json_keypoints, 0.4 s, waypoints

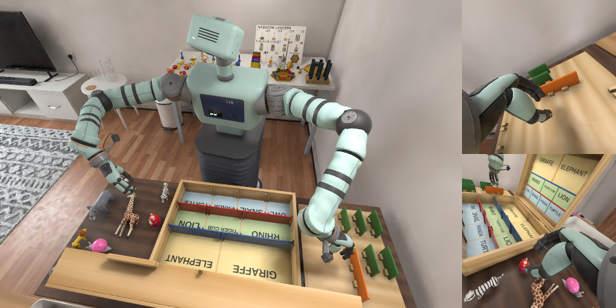R 514 -219 200, -27 34 -90, 77 63 0, 34, tips 13 16 104, 20 62 105, 6 63 105. L 534 498 119, 19 9 -98, 44 -90 0, 27, tips 12 -19 104, 20 -59 106, 5 -59 105. Base. Camera 854 257 818, -67 -20 -71, -28 96 -1
{"right": {"points": [547.3, -259.4, 308.4, 493.7, -235.6, 200.3, 535.2, -201.5, 200.5], "thumb": [12.9, 16.2, 104.3], "index": [20.5, 62.3, 105.2], "middle": [5.7, 62.8, 105.4]}, "left": {"points": [511.1, 486.6, 235.8, 544.5, 476.6, 118.5, 523.8, 519.2, 118.6], "thumb": [12.3, -19.4, 104.4], "index": [19.8, -59.4, 105.5], "middle": [5.2, -59.4, 105.0]}, "base": [0.0, 0.0, 0.000]}

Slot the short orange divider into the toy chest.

{"right": {"points": [547.1, -259.0, 308.5, 493.4, -235.4, 200.4, 535.1, -201.1, 200.6], "thumb": [13.0, 16.3, 104.3], "index": [20.5, 61.6, 105.2], "middle": [5.7, 62.0, 105.4]}, "left": {"points": [524.0, 567.6, 226.1, 557.6, 553.6, 109.3, 548.7, 600.0, 110.8], "thumb": [12.4, -19.2, 104.5], "index": [19.9, -59.7, 105.5], "middle": [4.9, -59.7, 105.1]}, "base": [-0.1, 0.0, 0.000]}
